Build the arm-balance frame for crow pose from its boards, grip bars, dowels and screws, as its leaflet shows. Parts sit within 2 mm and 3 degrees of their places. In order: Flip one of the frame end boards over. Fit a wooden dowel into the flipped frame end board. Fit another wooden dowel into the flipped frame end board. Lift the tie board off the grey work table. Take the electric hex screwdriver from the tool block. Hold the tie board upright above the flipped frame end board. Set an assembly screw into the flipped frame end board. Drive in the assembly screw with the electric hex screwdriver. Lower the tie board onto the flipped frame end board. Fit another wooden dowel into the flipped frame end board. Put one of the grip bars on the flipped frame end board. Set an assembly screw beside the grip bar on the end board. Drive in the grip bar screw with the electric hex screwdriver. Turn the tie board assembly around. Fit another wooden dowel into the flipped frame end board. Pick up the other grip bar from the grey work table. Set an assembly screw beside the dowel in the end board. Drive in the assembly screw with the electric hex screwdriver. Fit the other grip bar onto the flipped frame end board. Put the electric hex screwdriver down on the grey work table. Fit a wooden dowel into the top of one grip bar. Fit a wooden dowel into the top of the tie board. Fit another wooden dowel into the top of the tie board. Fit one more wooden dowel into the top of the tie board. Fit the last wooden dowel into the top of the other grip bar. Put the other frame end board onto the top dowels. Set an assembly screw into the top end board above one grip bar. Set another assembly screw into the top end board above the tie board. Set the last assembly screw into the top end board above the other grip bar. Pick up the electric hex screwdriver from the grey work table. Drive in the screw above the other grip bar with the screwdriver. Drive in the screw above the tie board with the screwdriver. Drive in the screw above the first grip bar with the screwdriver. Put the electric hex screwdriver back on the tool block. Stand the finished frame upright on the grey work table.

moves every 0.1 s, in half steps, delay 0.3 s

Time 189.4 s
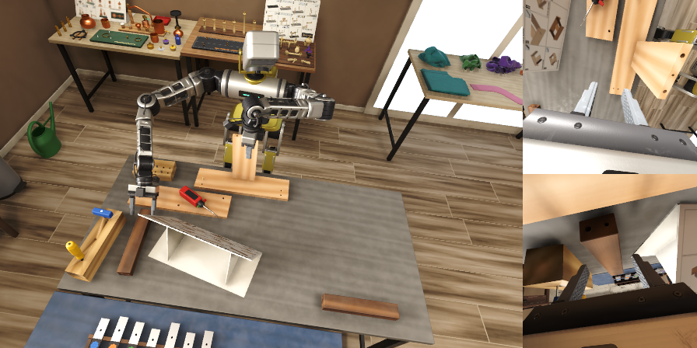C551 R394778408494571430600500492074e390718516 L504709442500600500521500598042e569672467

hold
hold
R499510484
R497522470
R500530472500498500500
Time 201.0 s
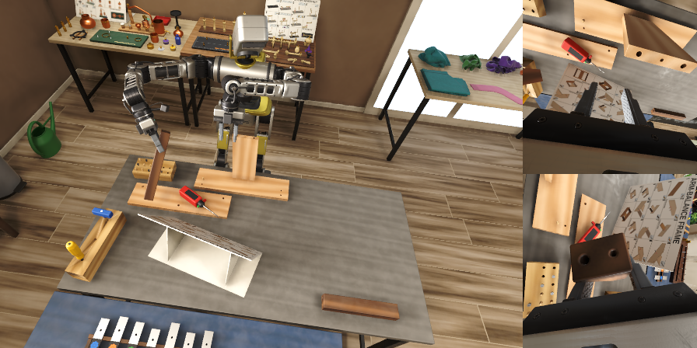C551 R418718448540580455516445418052e379695540 L481711458496594465599500488042e550674499

R577506533524492478500
R579506533524490478500
R579504533524490478500
R577504533522490478500e514506479
R571508532520490478500e512508481
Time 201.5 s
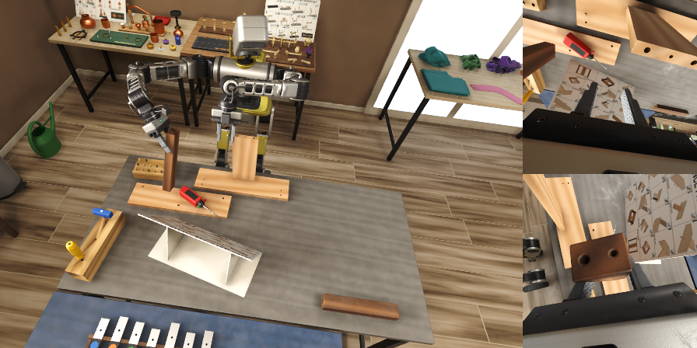C551 R430719453551579467481472406052e381694538 L480710457495593463599500487042e550674499

R561516529519492482500e511514483
R538532519511496489500e503516492
R517542507505498493500
R502530502
hold
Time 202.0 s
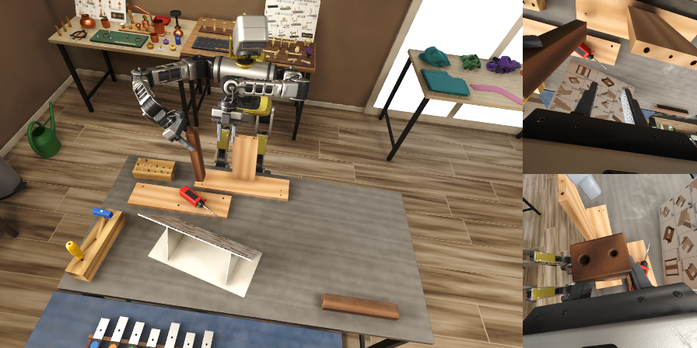C551 R450722462568572488487496401052e384697533 L480711457495593463599500487042e550674499

hold
hold
R500498500
hold
hold
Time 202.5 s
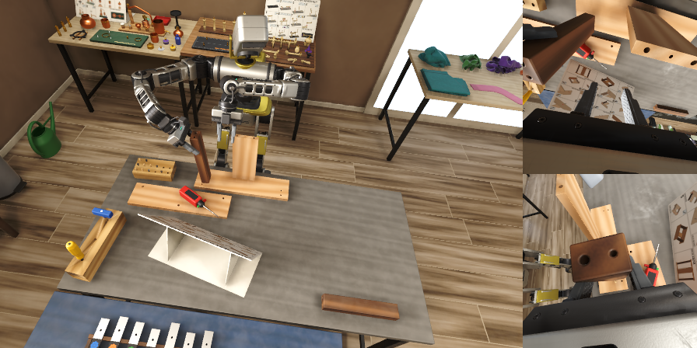C551 R452728463570571491488499401052e384700533 L480710457495593463599500487042e550674499

hold
R500498500502500500500
L500500502
hold
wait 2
R498500502501502510500
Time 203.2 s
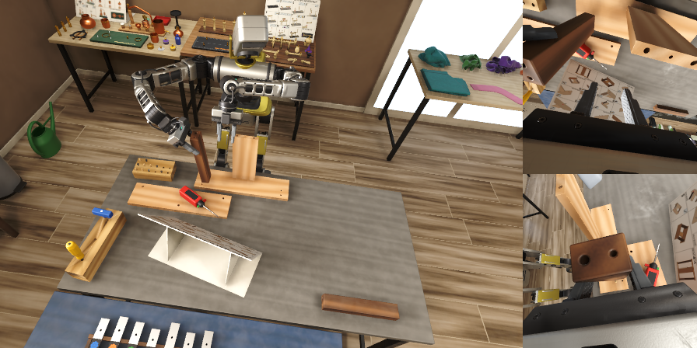C551 R452728463570571491488500401052e384700532 L480711457495593463599500487042e550674499

R496502504502504518500
R498500504501502512500
hold
hold
hold
R500498500500500500500
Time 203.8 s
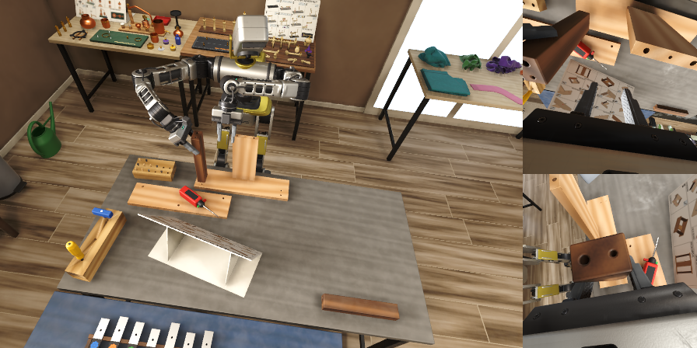C551 R452728463563577491486500401052e385698532 L480710457495593463599500487042e550674499

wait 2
R498504500
R498512500
R498514500
R498510502
R500510502
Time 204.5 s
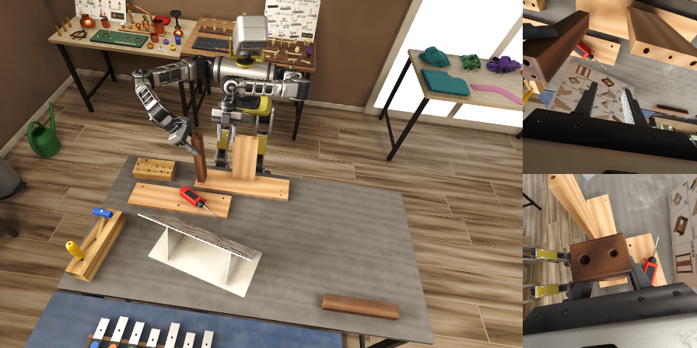C551 R451730463563577491486500401052e385698532 L480711457495593463599500487042e550674499

R500512500
R500510500
hold
hold
R500512500
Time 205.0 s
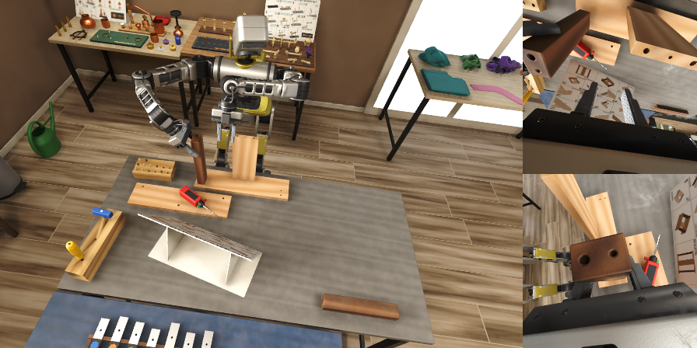C551 R451733463564577491486500401052e384700532 L480710458495593463599500487042e550674499

R502518500502500502500
R502522500
R502526500
R500524500
R500520500
R500510500
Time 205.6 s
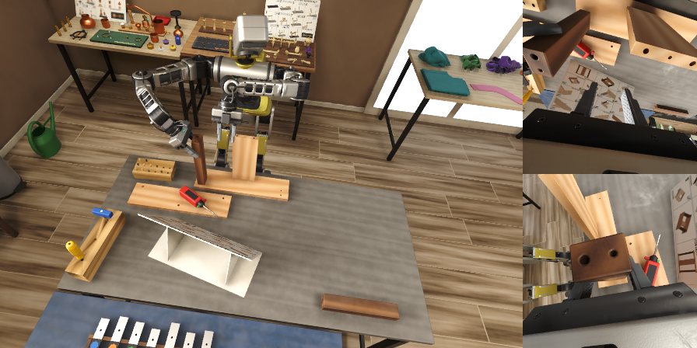C551 R452733463563577491486500401052e385700532 L480710458495593463599500487042e550674499

R500498500
R500496502
hold
hold
hold
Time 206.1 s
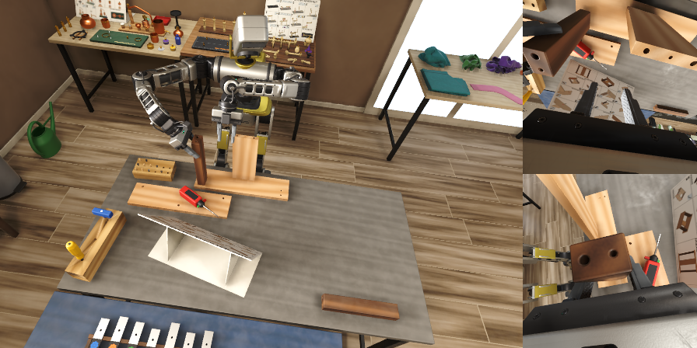C551 R452734463563577491486500401052e385700532 L480711457495593463599500487042e550674499

R500498500500500500520 L500500500500500500516
hold
hold
R500500500502500502500
R498496500
R484478503
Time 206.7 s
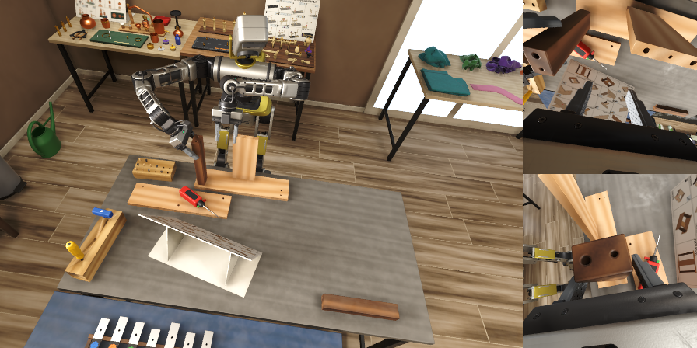C551 R452733463563577491486500401072e385700532 L480710457495593463599500487058e550674499

R468458505
R462450505498498500500
R464458507498494502500
R469478509495488507500
R471494511491484509500e495488508
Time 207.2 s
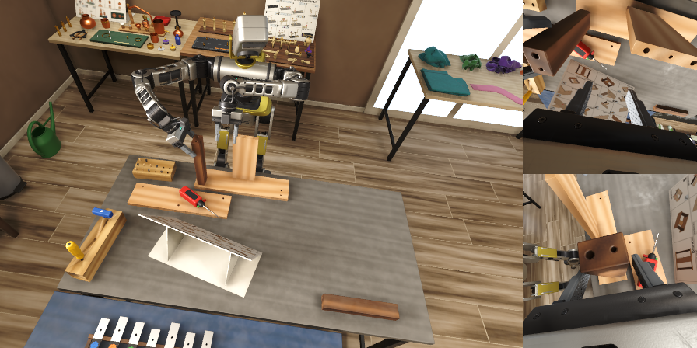C551 R448729463563578491486500401072e384698533 L480711457495593463599500487058e550674499

R473512512489478513500
R475528514487472515500
R477536514485470517500 L500500500
R477536514485470517500
R477536514485470517500
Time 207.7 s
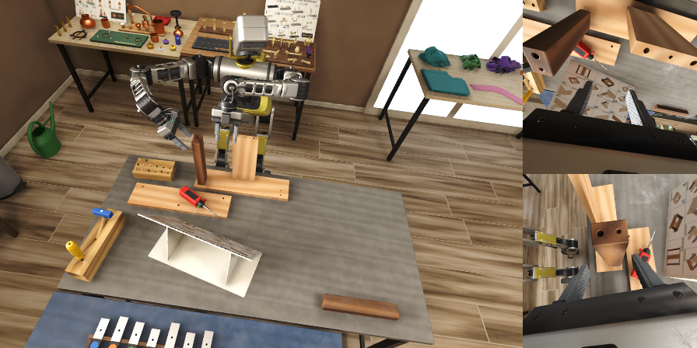C551 R439724466558581494499493400072e383695535 L480710457495593463599500487058e550674499

R477538514485468517500 L492500501
R477536514485468517500 L456498506
R477536514485470515500 L417496511
R475536514485470515500 L397494515
R477536514487468517500 L399496515498502498500
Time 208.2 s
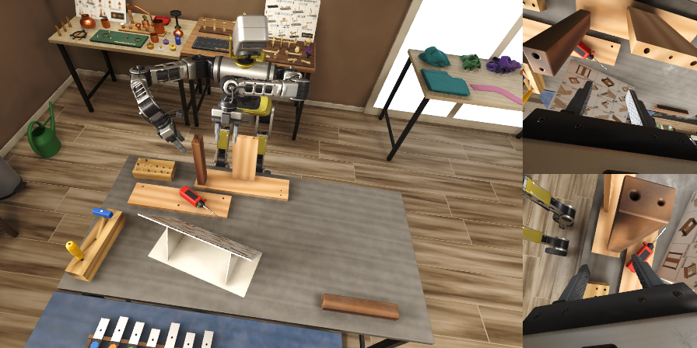C551 R433734470546589497530482406072e381698537 L479710457495593463599500487058e549674499

R479536514489468517500 L413504512
R477536516491468515500e495502508 L430512508e430508528
R477536514493466515500 L462510505
R477534514495466516500 L488502501
R477534516497466516500
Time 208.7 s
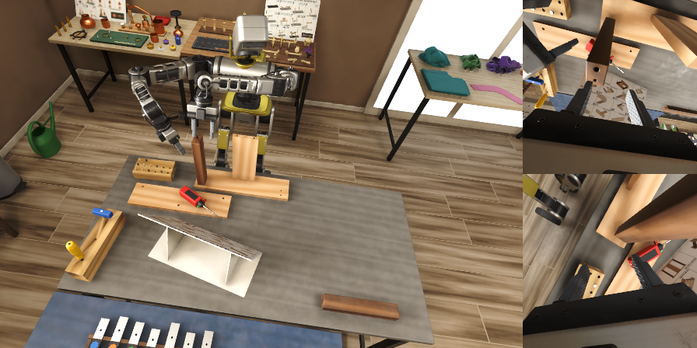C551 R427744474532595497559478423072e378700540 L455710461496593463599499487058e524675504

R477534516497466516500
R477536514495466514500
R477534512495466514500
R477534514495466516500
R477534514495466516500
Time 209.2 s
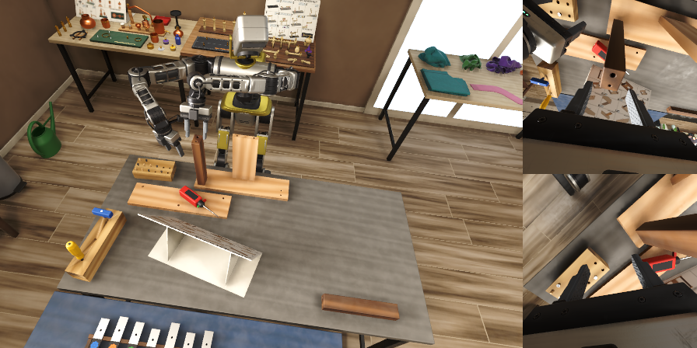C551 R421753478518598501583485447072e377702542 L450711462496593462599499487058e519676506

R477534512497464514500
R479532512497468514500
R487520507497480508500
hold
R498500500
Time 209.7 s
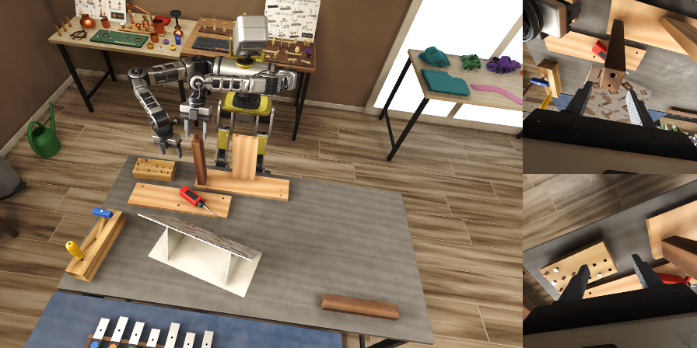C551 R414763482504600500598497478072e376705544 L450711462495593462599499487058e519676506

R500500500
hold
hold
L500526500
L500554500502500502500
L500566500
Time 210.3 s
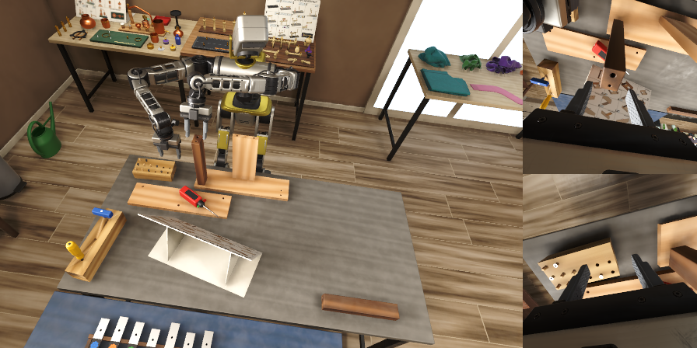C551 R413765483500600499599500487072e375705545 L450711462495593462599499487058e519676506

L500564500
L500564502
L500562500e507522489
Re502492498 L500548500
L500530500
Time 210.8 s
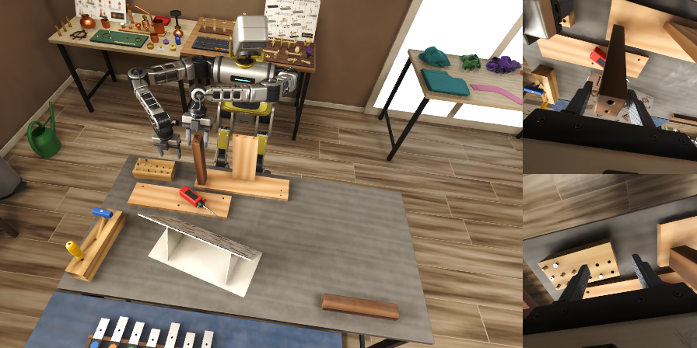C551 R413765483500600499599500487072e375705545 L450726462495593463599500487058e521682502

L502514500
L500504500
hold
hold
L500502500500500500460
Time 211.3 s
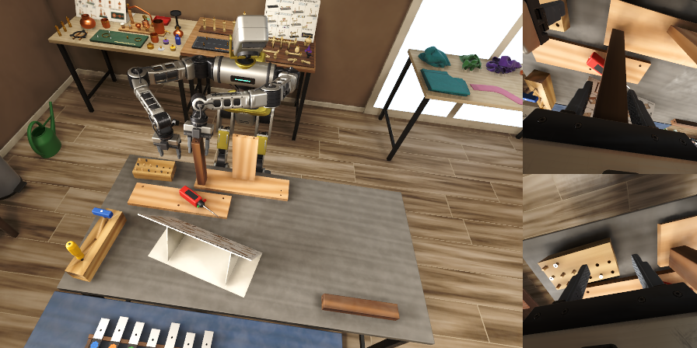C551 R413765483500600499599500487072e375704545 L450735462495593463599500487058e523686500

L500502500500500500460
L500502500500500500463
hold
L500504500
L500512500
L500522500
L498534500
L498542500
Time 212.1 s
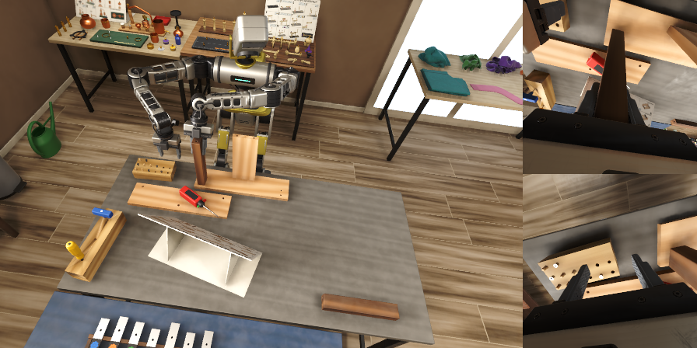C551 R413765483500600499599500487072e375704545 L450735462495593463599500487036e523686500

L498548500
L500552500
L498550500
hold
hold
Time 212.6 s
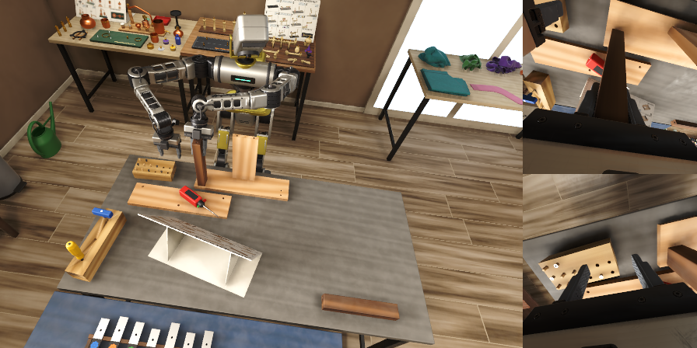C551 R413765483500600499599500487072e375704545 L450737462495593463599500487036e523687500

L498548498
L500528498
L498510498
L498506500
L500504500
L500504500
hold
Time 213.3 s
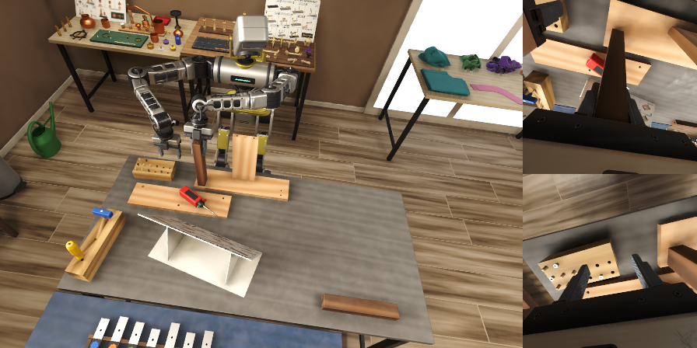C551 R413766483500600499599500487072e375704545 L450737462495593463599500487036e523687500

R494502499500500502460
R469504491502500502460
R442508483502500500460
R430510480
R434514482
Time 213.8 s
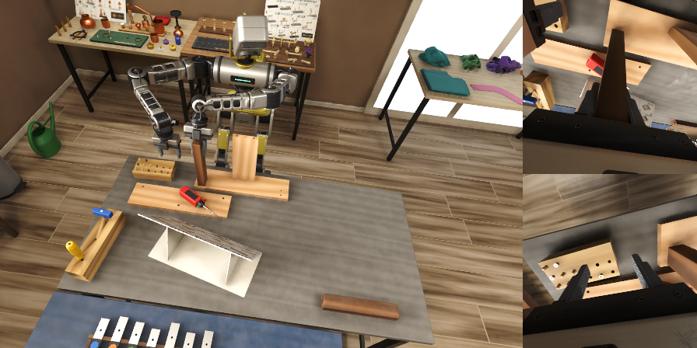C551 R412765483499600499599500487060e375704545 L450737462495593463599500487036e523687500

R453528486
R471538492
R488528497
hold
hold
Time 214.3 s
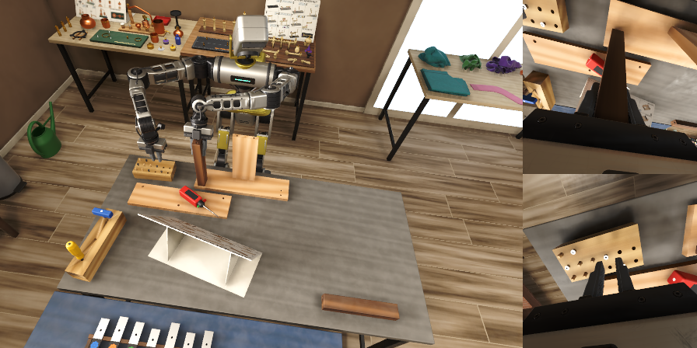C551 R396769478500600500599500487020e374706546 L450737462495593463599500487036e523687500

hold
hold
R500514500
R500528500502502498500
R500534500
